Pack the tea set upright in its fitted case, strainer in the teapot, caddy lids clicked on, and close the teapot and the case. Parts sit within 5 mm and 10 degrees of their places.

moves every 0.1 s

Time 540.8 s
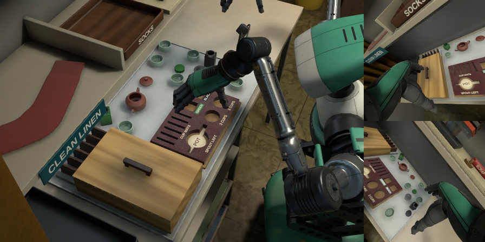C549 R551686531499600500400499507096t515488623i521606624m504606625r487607622l472604602e634680575 L517686426499600500600501493096t515512623i521394624m504394625r487393622l472396602e574687364

hold
L501500500
L502500500 B501501499
L503499500500499500500 B501503497
R500499500 L503499500 B502504495
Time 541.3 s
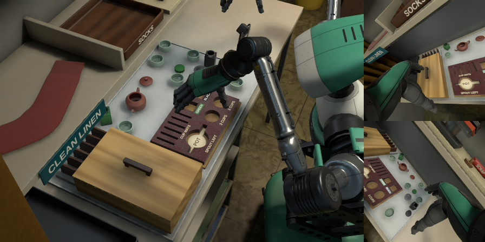C549 R551686531499600500400499508096t515488623i521606624m504606625r487607622l472604602e634680575 L517686427499600500600501493096t515512623i521394624m504394625r487393622l472396602e573687364

L504500499500499500500 B503505494
L506499499500499500500 B504507493
R500500500 L507500500500498500500 B504508491
L508500499500498500500 B504509490
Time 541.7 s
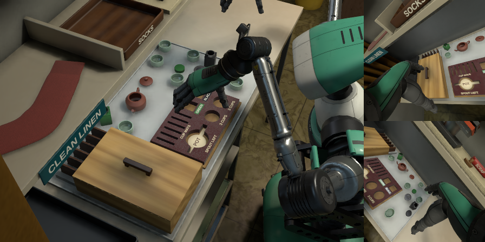C549 R551686530499600500400499510096t515488623i521606624m504606625r487607622l472604602e635680572 L517686427499600500600501493096t515512623i521394624m504394625r487393622l472396602e570686362

L509499498500498500500 B505510489
L509499499500498500500 B506511488
L509500499500497500500 B506512487
L510500499500497500500 B507513486
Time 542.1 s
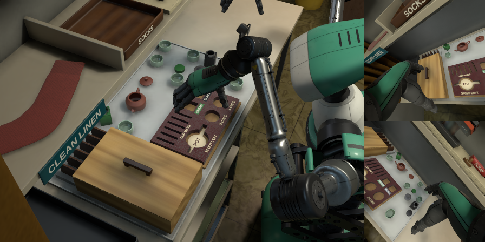C549 R550686529499600500401499513096t515488623i521606624m504606625r487607622l472604602e636680569 L517686427499600500600501493096t515512623i521394624m504394625r487393622l472396602e566686360

L512499499500497500500 B507514485
L512499499500497500500 B507514484
L512500500500497500500 B507515484
L513499500500497500500 B508515483
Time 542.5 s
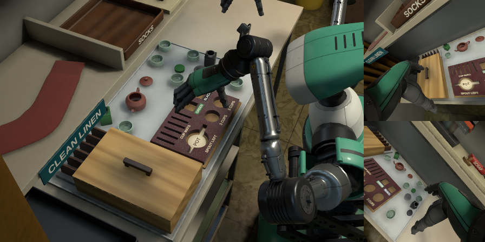C549 R550686528499600500402499518096t515488623i521606624m504606625r487607622l472604602e638680564 L517686427499600501600501493096t515512623i521394624m504394625r487393622l472396602e559686358

L513499499500497499500 B508515483
L513500499500496499500 B508515483
L513500499500496500500 B508516483
L513499499500497500500e505496498 B509516482
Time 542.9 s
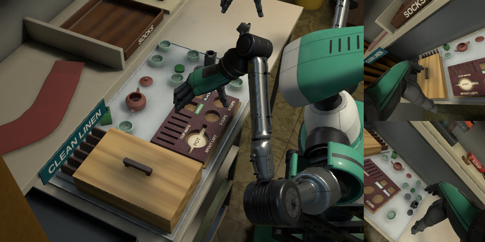C549 R550686527499600500403499523096t515488623i521606624m504606625r487607622l472604602e639680558 L517686427499600501600501493096t515512623i521394624m504394625r487393622l472396602e551685356

L513499499500497500500e506494499 B508516483
L512499499500497500500 B508515483
L512500500500497500500 B508515484
L513499499500497500500 B508514484
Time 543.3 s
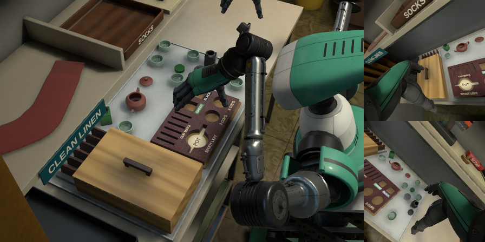C549 R549686526499600500404499527096t515488623i521606624m504606625r487607622l472604602e640680553 L517686427499600501600501492096t515512623i521394624m504394625r487393622l472396602e544683354

L511500499499497500500 B507514485
L511500499500497500500 B506513486
L511499500500497500500 B506512487
L510499499 B506511488
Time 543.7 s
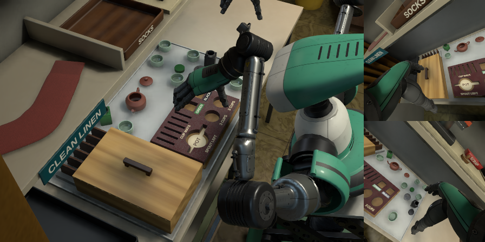C549 R549686525499600500405499531096t515488623i521606624m504606625r487607622l472604602e640680548 L517686427499600501600501493096t515512623i521394624m504394625r487393622l472396602e537682354

L508499500500498500500 B506510488
L507500500500498500500e505495499 B505509490
L507500500500498500500e506494499 B504508491
L507499500e505495499 B503507493
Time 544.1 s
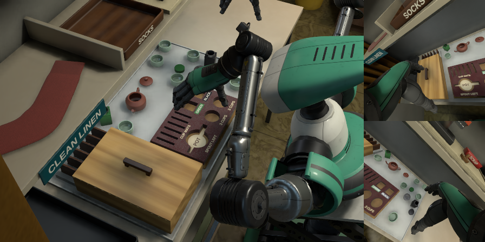C549 R548686524499600500406499534096t515488623i521606624m504606625r487607622l472604602e641680545 L516686428499600501600501492096t515512623i521394624m504394625r487393622l472396602e534680353

L505499499500499500500e503497500 B502505494
L503500499e503498500 B502504495
L502500500 B502503497
hold
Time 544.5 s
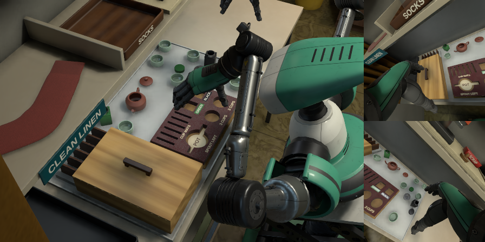C549 R548686524499600500406499535096t515488623i521606624m504606625r487607622l472604602e641680543 L516686428499600501600501492096t515512623i521394624m504394625r487393622l472396602e532680353

hold
hold
hold
hold
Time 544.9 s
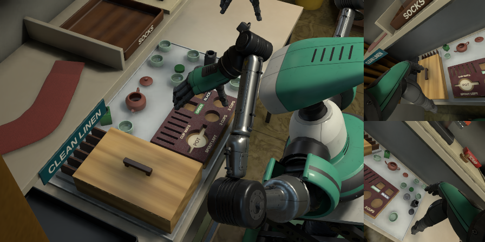C549 R548686524499600500406499535096t515488623i521606624m504606625r487607622l472604602e641680543 L516686428499600501600501492096t515512623i521394624m504394625r487393622l472396602e532680353

L500500500
hold
hold
R501498500 L501498500
R502491499e504491497 L502491499e502493499
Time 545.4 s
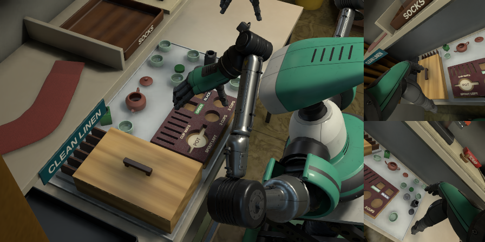C549 R548686524499600500406499535096t515488623i521606624m504606625r487607622l472604602e641680543 L516686428499600501600501492096t515512623i521394624m504394625r487393622l472396602e532680353

R503482498500500501500e508480495 L503482498500500501500e504484498
R504477498e510471494 L504477498e504478498
R502481499e507472496 L502482499e501481499
R497492501500500499500e502480498 L497492501500500499500e498489500
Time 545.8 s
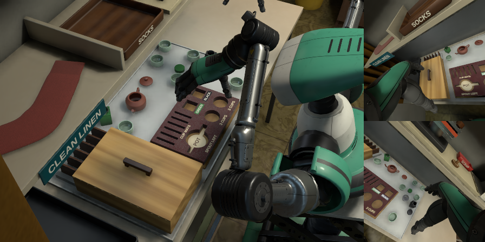C549 R550677523498600500406498535096t515488623i521606624m504606625r487607622l472604602e644670541 L518677427498600501600502492096t515512623i521394624m504394625r487393622l472396602e533672353

R494501502 L494500502e497498501
L495503502
hold
hold
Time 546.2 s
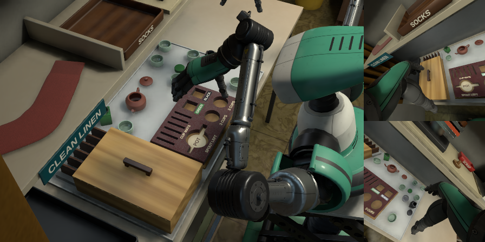C549 R548678524500600500406500535096t515488623i521606624m504606625r487607622l472604602e644668541 L516678428499600501600501492096t515512623i521394624m504394625r487393622l472396602e532672353

hold
R504510504500493500500t500505501i500495501m500495500r500495500l500497502 L496506490500494500500t500495501i500505501m500505500r500505500l500503502e504501492
R505522508500485500500t500510501i500490501m500489500r500489500l500492504 L488514481500487500500t500490501i500510501m500511500r500511500l500508504e508503484
R507530511500480500500t500511501i500488501m500488500r500488500l500491504 L484520475500483500500t500489501i500512501m500512500r500512500l500509504e510506479
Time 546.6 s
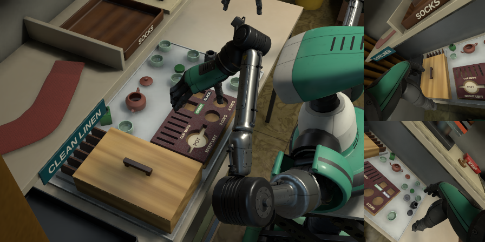C549 R550684526499600500402499522087t515496624i521597626m504598625r488598622l472599605e644673545 L513682423499600501600501503087t515504624i521403626m504402625r488401622l472401605e534672350

R508531510501480500500t500513500i500488500m500488500r500488500l501492504 L484522473500482500500t500487500i500512500m500512500r500512500l501508504e510507480
R508532510501481500500t500506500i500497500m500498500r500494500 L484523472500482500500t500488500i500511500m500512500r500512500l501506503e510507481
R507532509501481499500t500509500i500497500m500498500r500494500l500494502 L484524473500482500500t500488500i500511500m500512500r500512500l500510502e509507482
R507532510500480499500t500503500m500498500r500498500l500494502 L483524474500482500500t500487500i500511500m500512500r500512500l500511502e508506485
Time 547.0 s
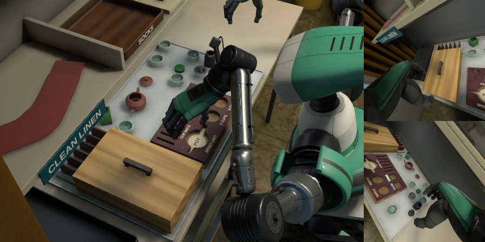C549 R552695530499600501400499498072t515505624i521591626m504592625r488590622l473592608e645692554 L508690413499600501597500526061t515491624i521416626m504415625r488415622l473410609e538676342

R507533510500480500500t500503500i500496500m500495500r500496500l500496501 L482524477499481500500t500489500i500511500m500512500r500512500l500511500e506505489
R507533510500481500500i500496500m500495500 L481525481499481500500t500490500i500512500m500512500r500512500l500511500e503504494
R507533510500481500500t500504500i500499500m500499500 L480525487499482500500t500491500i500506500m500505500r500505500l500511500e499503499
R507532510500480499500t500515499i500494500m500497500 L477524494500482501500t500498500i500506500m500505500r500505500l500505500e494500506
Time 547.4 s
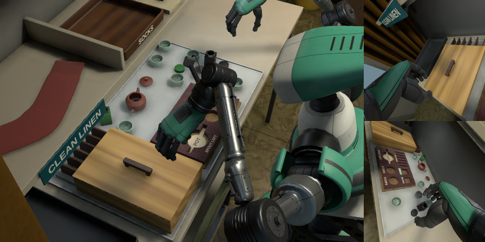C549 R555711535498600501406499467062t515510624i521586626m504587625r488586622l472588609e641713559 L499702405500600501585500553033t515477625i521429626m504429625r488429622l472427609e540678338

R508533510500480499500t500502500i500499500m500499500 L475525500500482500500t500497500m500503500l500504500e489498513
R507533510501482500500t500496500m500498500 L473525506500482500500m500501500
R506531509500484500500t500492500 L472525510500482500500t500492498i500505499m500502499
R504519505500490500500 L472525512500482501500t500499500i500501500m500501500
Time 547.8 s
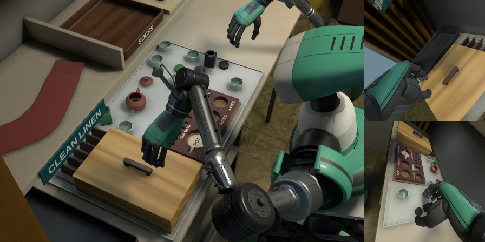C549 R558724539498600500417499445061t515509624i521585626m504586625r488586622l472588609e638731558 L488713407500600501568499573024t515473624i521434625m504432625r488431622l472429609e534677345

L472525512500482501500t500500501i500499500
R501500499501499500500 L472526512500482501500t500502501e484498530
L473527511500483501500
L478529510500487501500
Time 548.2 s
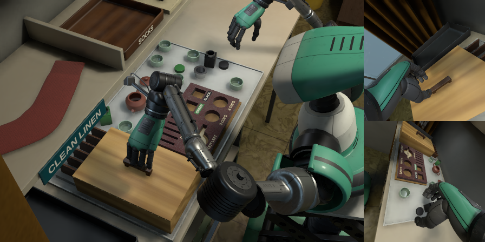C549 R558724539498600501418499443062t515509624i521585626m504585625r488586622l472588609e638733558 L476724411500600501548500588027t515474625i521432625m504432625r488431622l472429609e527676357

L485527507500491500500
R500499500 L493518503500495500500
hold
hold
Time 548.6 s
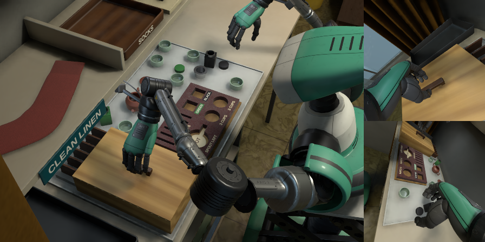C549 R558724539498600501418499443062t515509624i521585626m504585625r488586622l472588609e638733558 L473730413500600500542500591027t515474625i521432625m504432625r488431622l472429609e523679361

hold
hold
hold
L499506501
L499512503
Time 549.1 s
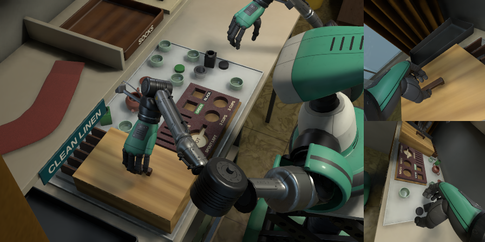C549 R558724539498600501417499444062t515509624i521585626m504585625r488586622l472588609e638733558 L473731413500600500543500590027t515474625i521432625m504432625r488431622l472429609e523679361

L499516503500501500500
L500514502
L500509500
hold
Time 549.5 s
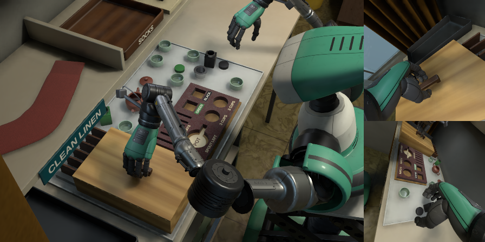C549 R558724539498600501417499444062t515509624i521585626m504585625r488586622l472588609e638733558 L473736414500600501543500590027t515474625i521432625m504432625r488431622l472429609e522681362

hold
L501499500
Lt500496500i500503500m500503500r500503500l500503500
Lt500491500i500509500m500509500r500509500l500509500
Lt500494500m500510500r500511500l500510500
Lt500495500m500506500r500505500l500506500
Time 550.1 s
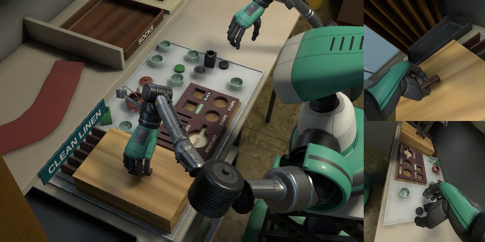C549 R558724539498600501417499444062t515509624i521585626m504585625r488586622l472588609e638733558 L473736414500600501543500590014t515468625i521439626m504439626r488439622l472437609e522681362

Lt500498499i500502499m500501499r500502500l500505500
Lt501488496i500505498m500501498r500502499l500504500
Lt502480493i500509497m500504498r500503499
L501498500500503500500t502477491i499511496m500506497e503496497
